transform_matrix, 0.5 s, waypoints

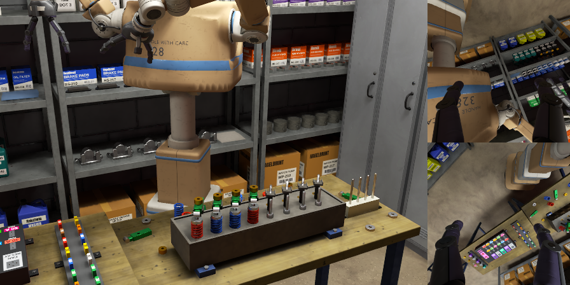R 312 -357 1362, 0 0 -100, 0 100 0, 126, tips 0 -74 146, 0 74 147. L 302 -79 1349, -47 -57 -68, 56 -79 27, 126, tips 0 75 146, 0 -74 147. Base. Camera 1574 528 1582, -91 -23 -35, -25 97 0
right matrix: -1.000 0.001 -0.001 0.312 0.001 1.000 0.001 -0.357 0.001 0.001 -1.000 1.362; gripper: 0.126; thumb: 0.000 -0.074 0.146; index: 0.000 0.074 0.147
left matrix: 0.684 0.557 -0.471 0.302 0.251 -0.786 -0.565 -0.079 -0.685 0.269 -0.677 1.349; gripper: 0.126; thumb: 0.000 0.075 0.146; index: 0.000 -0.074 0.147
base: 0.000 0.000 0.000

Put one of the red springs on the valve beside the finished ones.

right matrix: -1.000 0.001 -0.002 0.312 0.001 1.000 0.002 -0.357 0.002 0.002 -1.000 1.362
left matrix: 0.757 0.638 -0.143 0.362 0.551 -0.740 -0.386 0.001 -0.352 0.213 -0.911 1.158
